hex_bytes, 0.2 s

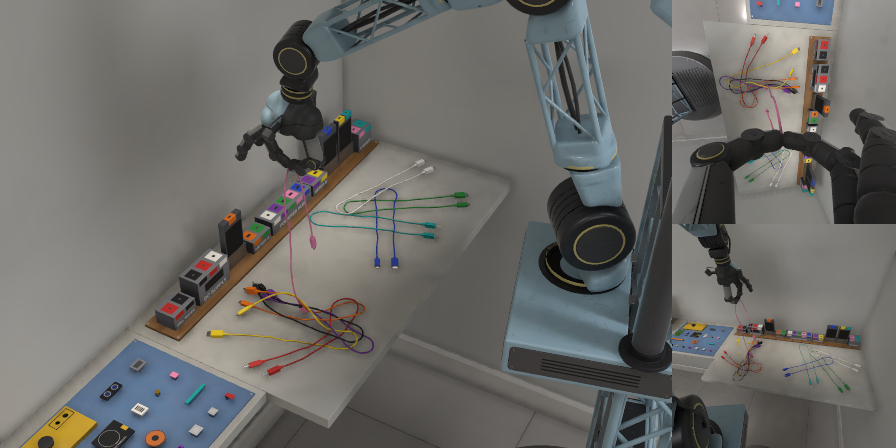R -112 1063 1568, -13 98 12, -83 -18 53, 0, tips 0 -12 159, 30 94 176, 0 6 161, -30 94 176. Base. Camera 2290, -1 61 79, 100 2 0

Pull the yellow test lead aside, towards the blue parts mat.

73F76C8B6800800800FFF800800800800800800800800800800800800800800800
